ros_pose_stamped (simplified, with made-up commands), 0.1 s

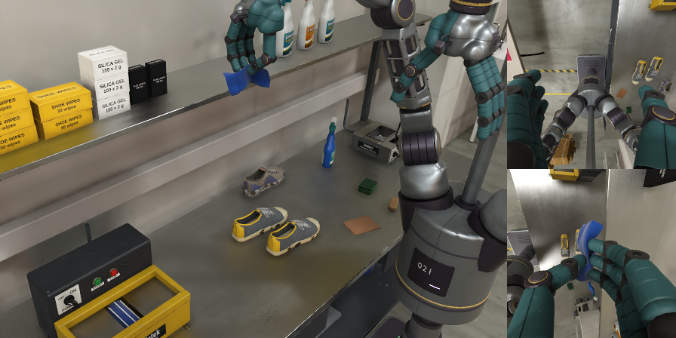R 478 -626 822, 0 -28 -96, -1 -96 28, 5, tips 0 -25 231, 37 6 234, 0 8 235, -37 3 234. L 453 -3 878, 0 0 -100, 0 -100 0, 202, tips 0 120 232, 37 -117 234, 0 -117 234, -37 -117 234. Camera 1593 406 1373, -64 -56 -53, -68 73 5
right_pose: {position: {x: 0.4776, y: -0.6262, z: 0.8221}, orientation: {x: 0.990, y: -0.003, z: 0.003, w: 0.139}}
right_gripper: {position: 0.0046}
right_thumb: {thumb_x: 0.0000, thumb_y: -0.0249, thumb_z: 0.2313}
right_index: {index_x: 0.0368, index_y: 0.0058, index_z: 0.2336}
right_middle: {middle_x: 0.0000, middle_y: 0.0080, middle_z: 0.2346}
right_ring: {ring_x: -0.0368, ring_y: 0.0033, ring_z: 0.2340}
left_pose: {position: {x: 0.4529, y: -0.0033, z: 0.8779}, orientation: {x: -1.000, y: 0.000, z: 0.000, w: 0.000}}
left_gripper: {position: 0.2017}
left_thumb: {thumb_x: 0.0000, thumb_y: 0.1196, thumb_z: 0.2318}
left_index: {index_x: 0.0368, index_y: -0.1169, index_z: 0.2345}
left_middle: {middle_x: 0.0000, middle_y: -0.1169, middle_z: 0.2345}
left_ring: {ring_x: -0.0368, ring_y: -0.1169, ring_z: 0.2345}

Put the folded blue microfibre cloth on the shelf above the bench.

right_pose: {position: {x: 0.4780, y: -0.6828, z: 0.8078}, orientation: {x: 0.989, y: -0.004, z: 0.002, w: 0.150}}
right_gripper: {position: 0.0021}
right_thumb: {thumb_x: 0.0000, thumb_y: -0.0235, thumb_z: 0.2310}
right_index: {index_x: 0.0369, index_y: 0.0061, index_z: 0.2335}
right_middle: {middle_x: 0.0000, middle_y: 0.0065, middle_z: 0.2340}
right_ring: {ring_x: -0.0369, ring_y: 0.0030, ring_z: 0.2339}
left_pose: {position: {x: 0.4531, y: -0.0037, z: 0.8779}, orientation: {x: -1.000, y: 0.000, z: 0.001, w: 0.000}}
